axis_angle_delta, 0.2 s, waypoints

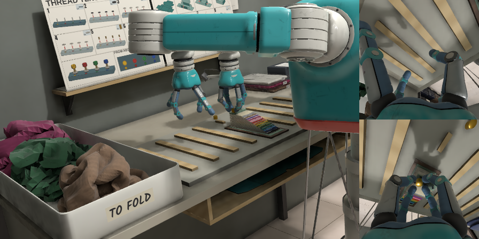R 438 -49 84, 0 -1 -100, -48 -88 1, 20, tips 0 -17 123, 17 0 123, 0 17 123, -17 0 123. L 462 148 125, 0 -1 -100, -21 -98 1, 57, tips 0 35 124, 97 0 108, 0 -36 123, -95 0 110. Base. Camera -318 1101 456, 63 -73 -27, -77 -62 -13

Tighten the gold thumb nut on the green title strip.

right position: 0.0 -0.1 0.0; rotation: 0.04 -0.02 1.00 5.8; gripper: 2.0; thumb: 0.0 0.0 0.0; index: 0.0 0.0 0.0; middle: 0.0 0.0 0.0; ring: 0.0 0.0 0.0
left position: 0.0 0.0 0.0; gripper: 5.8; thumb: 0.0 0.1 -0.1; index: 0.0 0.0 0.0; middle: 0.0 -0.1 0.0; ring: -0.1 0.0 -0.1
base: 0.0 0.0 0.0
